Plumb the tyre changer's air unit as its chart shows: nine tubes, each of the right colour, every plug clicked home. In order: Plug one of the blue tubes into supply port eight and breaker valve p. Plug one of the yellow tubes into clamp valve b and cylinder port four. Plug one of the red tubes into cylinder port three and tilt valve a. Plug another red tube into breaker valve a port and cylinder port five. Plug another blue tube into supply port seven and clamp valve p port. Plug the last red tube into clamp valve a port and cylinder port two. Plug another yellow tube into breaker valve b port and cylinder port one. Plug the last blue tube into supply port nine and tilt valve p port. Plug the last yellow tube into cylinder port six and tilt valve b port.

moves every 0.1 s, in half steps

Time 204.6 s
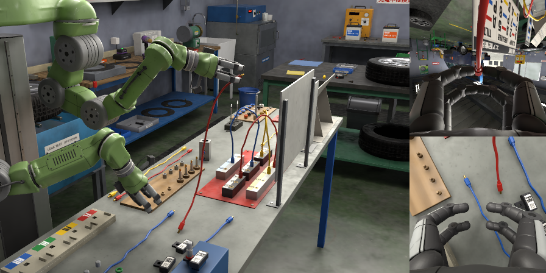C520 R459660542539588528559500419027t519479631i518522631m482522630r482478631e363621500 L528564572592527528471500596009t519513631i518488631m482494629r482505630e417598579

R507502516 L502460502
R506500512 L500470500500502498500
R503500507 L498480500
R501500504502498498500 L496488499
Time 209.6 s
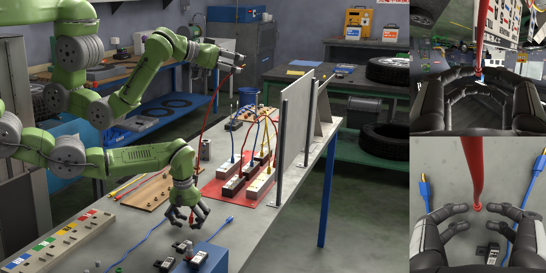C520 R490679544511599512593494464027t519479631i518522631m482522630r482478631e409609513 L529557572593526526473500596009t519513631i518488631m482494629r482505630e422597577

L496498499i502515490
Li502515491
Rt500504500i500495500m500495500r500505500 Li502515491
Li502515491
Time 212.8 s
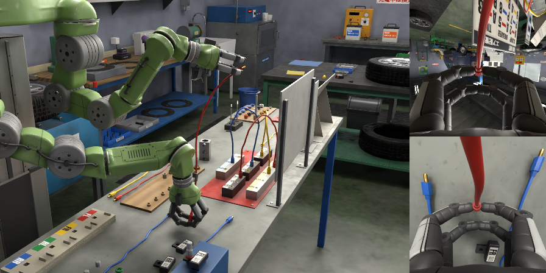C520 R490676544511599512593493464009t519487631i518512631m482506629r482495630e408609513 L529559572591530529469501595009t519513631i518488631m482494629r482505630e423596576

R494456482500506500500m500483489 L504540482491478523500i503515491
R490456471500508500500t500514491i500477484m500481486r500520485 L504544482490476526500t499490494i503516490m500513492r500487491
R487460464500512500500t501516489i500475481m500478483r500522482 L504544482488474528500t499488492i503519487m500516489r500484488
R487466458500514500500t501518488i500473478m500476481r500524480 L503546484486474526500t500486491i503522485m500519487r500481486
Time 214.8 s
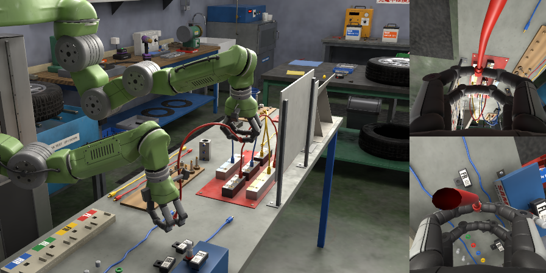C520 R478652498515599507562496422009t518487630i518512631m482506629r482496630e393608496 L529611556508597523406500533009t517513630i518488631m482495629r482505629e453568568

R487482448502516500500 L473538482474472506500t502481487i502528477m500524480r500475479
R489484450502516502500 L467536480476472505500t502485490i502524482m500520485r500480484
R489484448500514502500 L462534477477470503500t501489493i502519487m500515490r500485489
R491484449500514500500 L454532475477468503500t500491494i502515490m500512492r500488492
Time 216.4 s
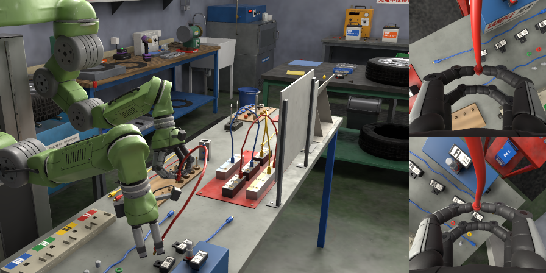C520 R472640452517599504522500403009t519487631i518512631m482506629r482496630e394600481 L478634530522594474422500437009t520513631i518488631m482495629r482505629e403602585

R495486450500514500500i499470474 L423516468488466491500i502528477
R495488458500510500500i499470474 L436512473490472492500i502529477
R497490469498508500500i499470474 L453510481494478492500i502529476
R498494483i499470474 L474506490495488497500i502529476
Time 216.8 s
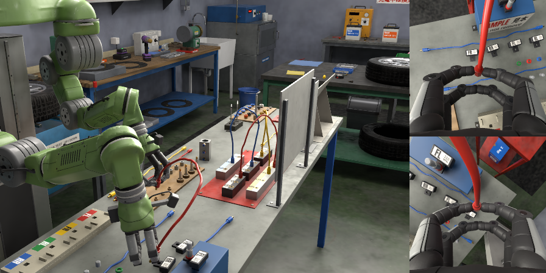C520 R472637442517599503514500401009t519487631i518512631m482506629r482496630e396597476 L465636524534590473437500422009t517513631i518488631m482495629r482505629e394604594

L489502495i501529476
R498498502 Lt502483488i501526479m500522482r500478481
R498498502 Lt502487492i501521485m500518488r500482487
Lt501490494i502516489m500513492r500487491
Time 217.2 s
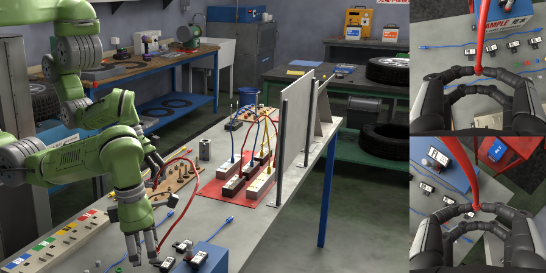C520 R472637441517599502514499401009t519487631i518512631m482506629r482496630e396597476 L464637523534590472439499421009t518513631i518488631m482495629r482505629e393604595

Lt500491494i501515490m500512493r500488492
Li502515490
R499498504 L495498503i502515490
Li502515490
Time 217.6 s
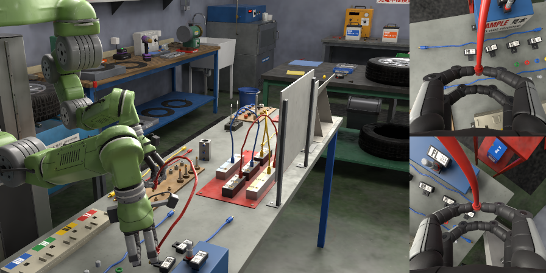C520 R472637442517599502514499401009t519487631i518512631m482506629r482496630e396597476 L464637523534590472438499421009t518514631i518489631m482495629r482505630e393604596

Re507524495 Li502515491e518558482
Li502515491e519558480
L500500500i502515491
Li502515491
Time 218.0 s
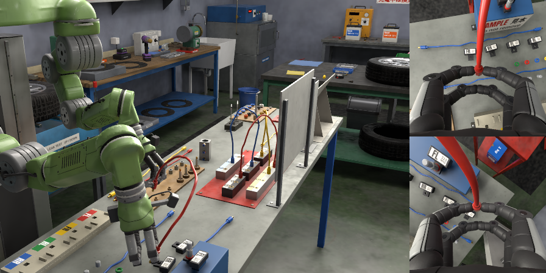C520 R472637442517599502514499401009t519487631i518512631m482506629r482496630e397600476 L464637524534590472438499421009t518514631i518489631m482495629r482505630e393604596

Lt500490494i502515491
Li502515491
Li502515491
L498498502i502515491 B500501500
Li502515491 B500506500
Li502515491 B499512500
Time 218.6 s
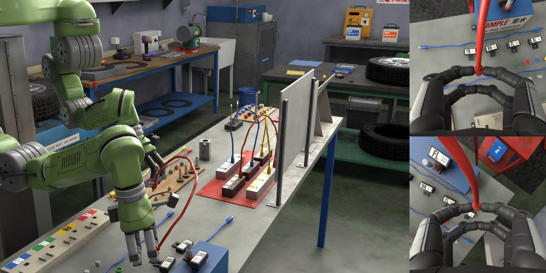C520 R472637442517599502514500401009t519487631i518512631m482506629r482496630e397600477 L464637524534590473438499421009t518514631i518489631m482495629r482505630e394604596

Li502515491 B498519500
Li502515491 B498525500
Li502515491 B497531500
Li502515491 B497536500
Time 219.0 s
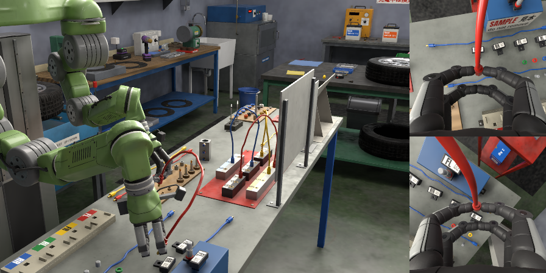C520 R476637452517599502514500401009t519487631i518512631m482506629r482496630e401600486 L468637533534590473438499421009t518514631i518489631m482495629r482505630e397604606

Li502515491 B496541501
Li502515491 B496546501
Li502515491 B495550500
R499498504 Li502515491 B495554500
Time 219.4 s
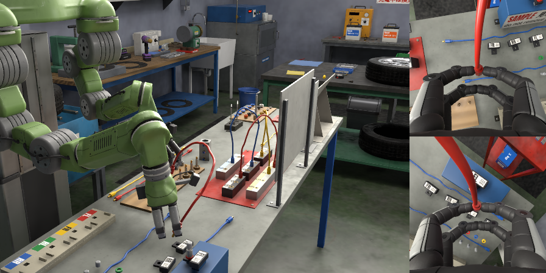C520 R483637469517599502514500401009t519487631i518512631m482506629r482496630e408600504 L475637551534590473438499421009t518514631i518489631m482495629r482505630e404604624

Li502515491 B495558500
Li502515491 B495561501
Li502515491 B495563501
Li502515491 B494565500
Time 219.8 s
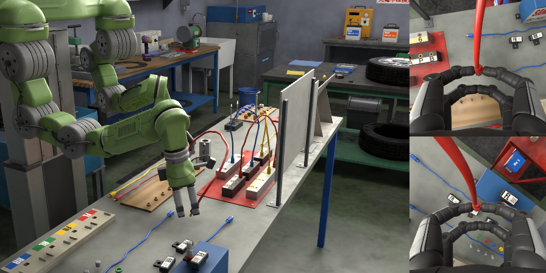C520 R493637494517599502514500401009t519487631i518512631m482506629r482496630e418600528 L484637576534590473439499421009t518514631i518489631m482495629r482505630e414604648

Li502515491 B494567500
Li502515491 B494568500
Li502515491 B494569501
Li502515491 B494569501
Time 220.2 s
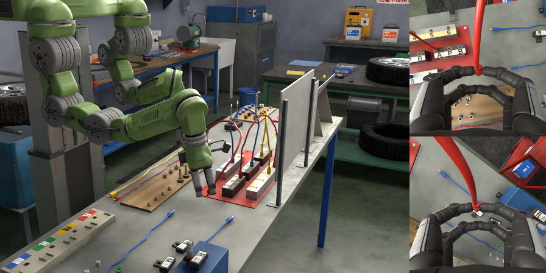C520 R503637521517599502514499401009t519487631i518512631m482506629r482496630e428600555 L495637603534590473439499421009t518514631i518489631m482495629r482505630e424604675

Li502515491 B494568501
Li502515491 B494566500
Li502515491 B494565500
Li502515491 B494563500
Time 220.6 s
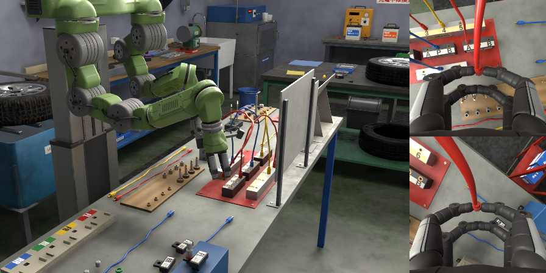C520 R513637545517599502514499401009t519487631i518512631m482506629r482496630e439600582 L505637627534590473439499421009t518514631i518489631m482495629r482505630e435604702

Li502515491 B495560501
Li502515491 B495556501
Li502515491 B495553500
Li502515491 B496549500
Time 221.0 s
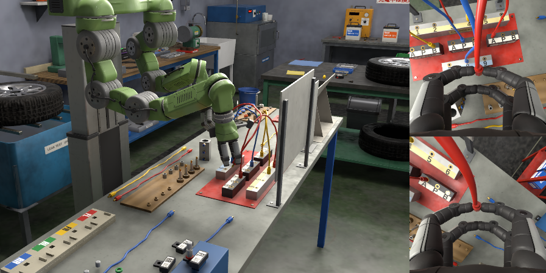C520 R523637571517599502514499401009t519487631i518512631m482506629r482496630e448600605 L515637653534590472439499421009t518514631i518489631m482495629r482505630e444604724

Li502514491 B497544500
Li502514491 B497539500
Li502514491 B497534500
Li502515491 B497528500
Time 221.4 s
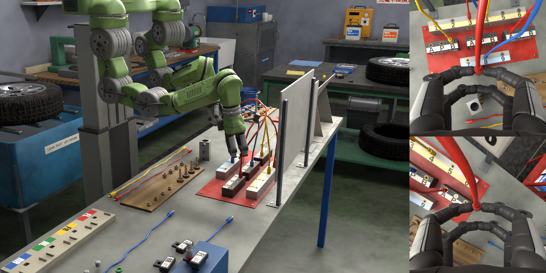C520 R530637588517599502514499401009t519487631i518512631m482506629r482496630e455600621 L521637669534590472439499421009t518514631i518489631m482495629r482505630e450604740

Li502515491 B498522500
Li502515491 B498517500
R495500497502500498500 Li502514491 B499511501
R497500497 Li502514491
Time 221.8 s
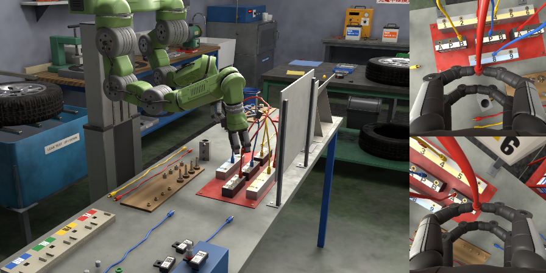C520 R532637595517599502514500401009t519487631i518512631m482506629r482496630e457600628 L524637677534590472439499421009t518514631i518489631m482495629r482505630e453604748

Li502514491
Li502515491
Li502515491
Li502514491
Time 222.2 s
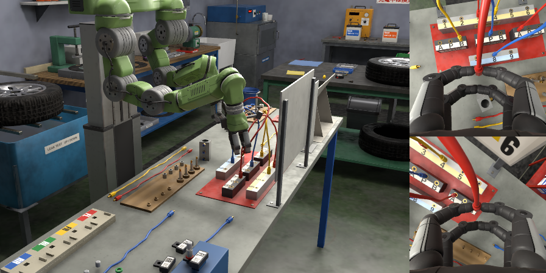C520 R532638594517598503515500401009t519487631i518512631m482506629r482496630e457600628 L524637676534590473439499421009t518514631i518489631m482495629r482505630e453604748

Li502514491
Li502514491
Li502514491
Li502514491
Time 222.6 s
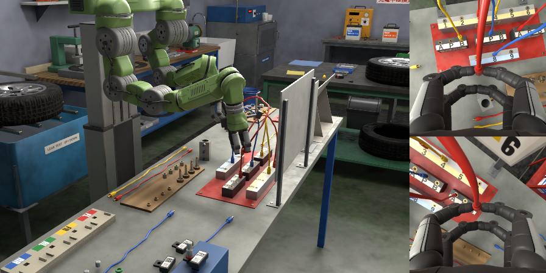C520 R533637595517598503515500401009t519487631i518512631m482506629r482496630e457600628 L524637677534590473439499421009t518514631i518489631m482495629r482505630e453604748

Li502514491
Li503514491
L504506499498502498500i503514491
R498500502 L517522498497508495500i503514491
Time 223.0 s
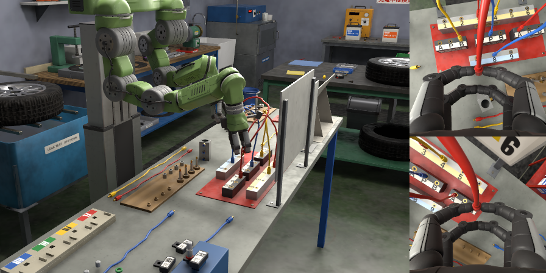C520 R532637594517598503515500401009t519487631i518512631m482506629r482496630e457600628 L524637676535590472439499421009t518514631i518489631m482495629r482505630e453604748

R498504500500498500500 L532544493495516493500i503514491
R497506497 L549564484494522490500t500489493i503516490m500513491r500486491
R497508495500498500500 L562568471492524492500t500487491i502519487m500516489r500484488
R497508495500496500500 L568558452495518495500t500485490i502521485m500519486r500481486
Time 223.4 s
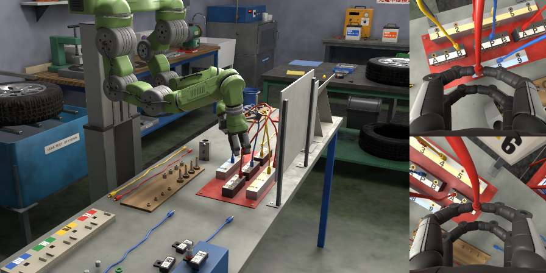C520 R532639594517598503516500401009t519487631i518512631m482506629r482496630e457601628 L534649672534587464428500431009t519513631i518489631m482495629r482505630e455610744

R497508495 L569546438500512498500t500484488i502524482m500521484r500479483
R497508495500498500500 L565542430505508503500t500482487i502526480m500523482r500476481
R497508497500498500500 L551542436507506506500t500480485i502528477m500525479r500474478
R496504499 L527540451509502506500i502528478
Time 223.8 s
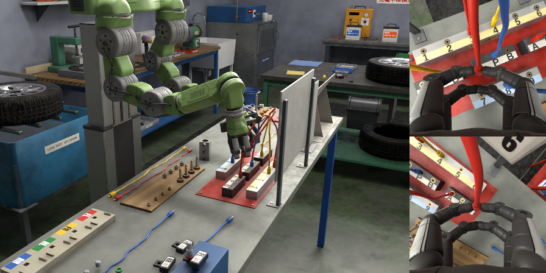C520 R532641593517598503518500402009t519487631i518512631m482506629r482496630e457602627 L548660658529589465423500436009t519513631i518489630m482495629r482505629e471613730

R496502501500498500500 L508530471507502506500i502528478
L500512490i502528477
L498502500500500500500t499482486i502527479m500524480r500476479
L498498502t499485489i503523484m500520485r500480485
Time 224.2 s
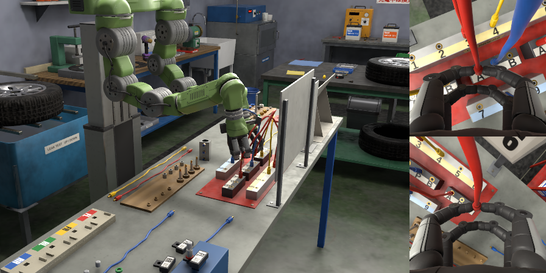C520 R532641593517598504519500402009t519487631i518512631m482506629r482496630e457602627 L549664654527591467423500436009t519513631i518488630m482495629r482505629e475613726

R500498502 Lt499489492i503518489m500515490r500485489
Lt499491494i503515491m500512493r500488492
Li503515491
R500498502 L500500502i503514491
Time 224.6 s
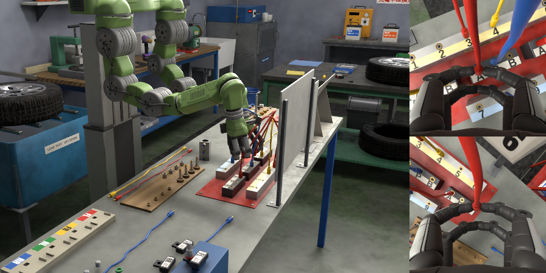C520 R532642593517599504519500402009t519487631i518512631m482506629r482496630e457602627 L549664654527591467423500436009t518514631i518489631m482495629r482505630e475613726

R500498502 Li503514491
L500498502i503514491
Li503515491
Li503515491
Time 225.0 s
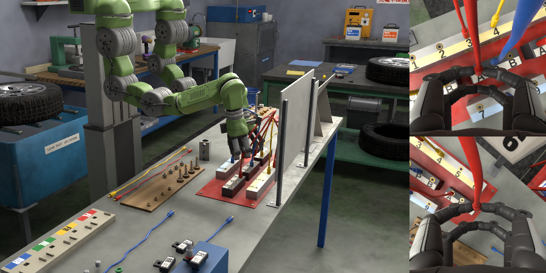C520 R532641593517599504519500402009t519487631i518512631m482506629r482496630e457602627 L550664654527591467423500436009t518513630i518488631m482495629r482505630e475613726

Li503515491
Li503515491
Li503515491
Li503515491
L500500500i503515491
L507504495i503515491
L514508491i503515491
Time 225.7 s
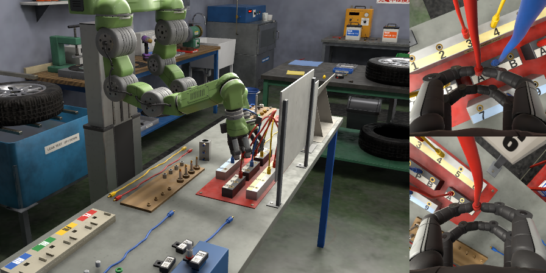C520 R532641593517599504519500402009t519487631i518512631m482506629r482496630e457602627 L550665654527591467423500436009t518513630i518488631m482495629r482505630e476613726

L512512490i503515491
L505514497i503515491
L500512502t501489494i500516491m500513492r500486492
L497512505
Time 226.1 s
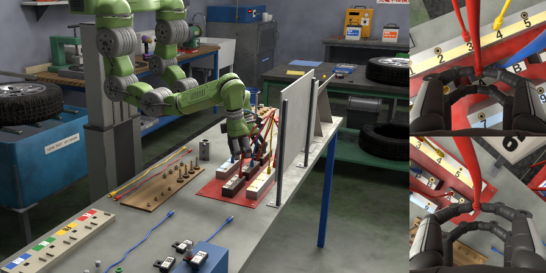C520 R532642592517599504519500402009t519487631i518512631m482506629r482496630e457602627 L552667653527591467423500436009t518513630i518488631m482495629r482505630e477613724

hold
L497502503
hold
hold
hold
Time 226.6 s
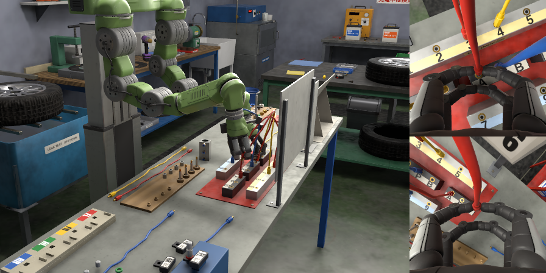C520 R532642593517599504519500402009t519487631i518512631m482506629r482496630e457602627 L552668653527591467423500436009t519513631i518488631m482495630r482505630e477613725

hold
L498498502
hold
L498498502
Rt499519488i501470473
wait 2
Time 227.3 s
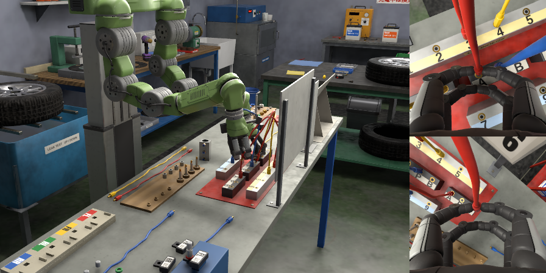C520 R532641593517599504519500402009t518487631i518512631m482506629r482496630e457602627 L552668653527591467423500436009t519513631i518488631m482495630r482505630e477613725

L497502503
L497506503
L497508503
L495508505502500500500
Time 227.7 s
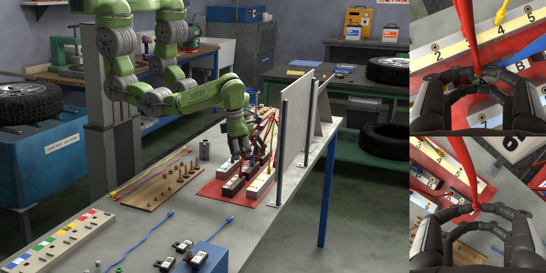C520 R532641593517599504519500402009t517487631i518512631m482506629r482496630e457602627 L552669653527591467423500436009t519513631i518488631m482495630r482505630e476614725

L492506508507500506500
L489502512514500511500r500486491
L487502513521500517500t499487492i500519488m500516489r500483488
L487502513524500520500t499485491i500522486m500519487r500481486
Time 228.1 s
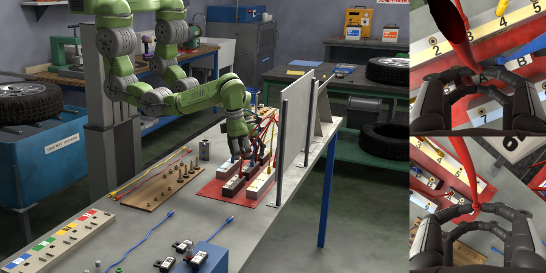C520 R532642593517599504519500402009t517487631i518512631m482506629r482496630e457602627 L550670655521595475423500436009t519513631i518488631m482495630r482505630e479612722

L490500508526500522500t499483489i500524483m500521484r500478483
L494500507526500522500t500482488i500527481m500524482r500476481
L497500503519500515500t501480486i500529477m500526479r500474478
L498504502t501479485i500530476m500527478r500473477
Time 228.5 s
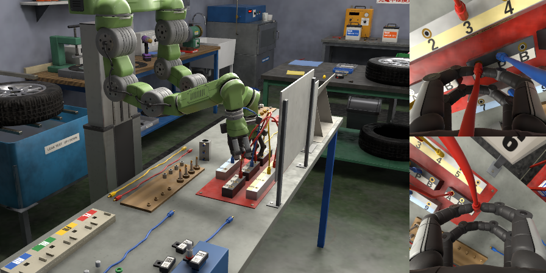C520 R532642592517599504519500402009t517487631i518512631m482506629r482496630e457602627 L549669656508599491423500436009t518513631i518488631m482495630r482505630e487606715

L498504502
hold
hold
hold
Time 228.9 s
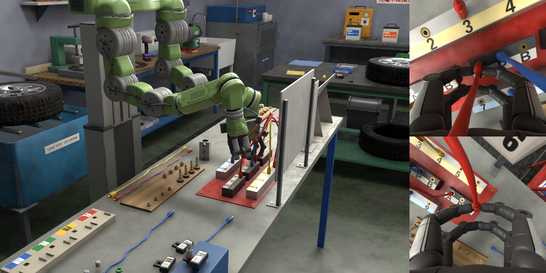C520 R532641593517599504519500402009t517487631i518512631m482506629r482496630e457602627 L549670656507599492423500436009t519513631i518488631m482495630r482505630e487606714

hold
hold
L498504502
L498510502
L496514501
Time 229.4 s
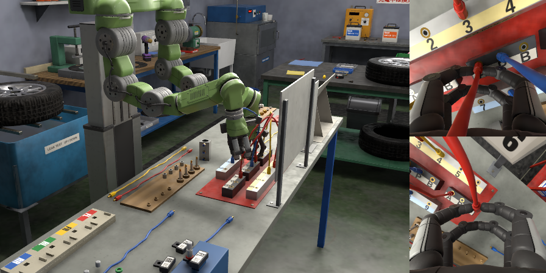C520 R532641593517599504519500402009t517487631i518512631m482506629r482496630e457602627 L549670656507599492423500436009t519513631i518488631m482495630r482505630e487606714

L495518503
L495522505
L493526505
L492526506
